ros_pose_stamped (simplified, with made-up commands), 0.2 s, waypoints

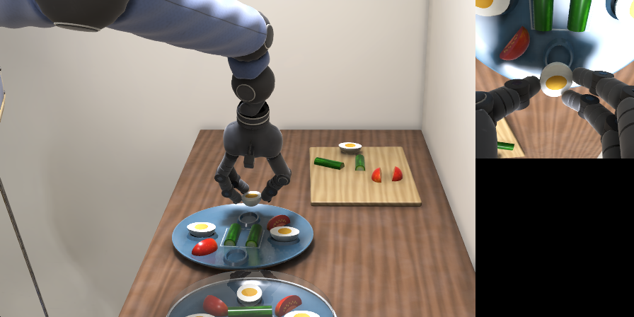R 660 -302 920, 5 33 -94, -93 36 8, 30, tips 0 -28 177, 15 30 178, -15 20 178. Base. Camera 366 -1654 1529, 18 91 -36, 98 -21 -3
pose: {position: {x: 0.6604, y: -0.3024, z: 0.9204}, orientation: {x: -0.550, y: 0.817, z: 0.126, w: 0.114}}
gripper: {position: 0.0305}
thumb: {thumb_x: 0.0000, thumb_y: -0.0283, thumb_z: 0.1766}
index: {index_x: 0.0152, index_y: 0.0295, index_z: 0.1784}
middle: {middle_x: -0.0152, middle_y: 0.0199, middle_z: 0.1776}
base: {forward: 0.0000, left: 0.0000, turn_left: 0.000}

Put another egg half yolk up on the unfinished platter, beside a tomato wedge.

pose: {position: {x: 0.6559, y: -0.3038, z: 0.9150}, orientation: {x: -0.555, y: 0.814, z: 0.130, w: 0.113}}
gripper: {position: 0.0158}
thumb: {thumb_x: 0.0000, thumb_y: -0.0265, thumb_z: 0.1759}
index: {index_x: 0.0152, index_y: 0.0262, index_z: 0.1779}
middle: {middle_x: -0.0152, middle_y: 0.0196, middle_z: 0.1775}
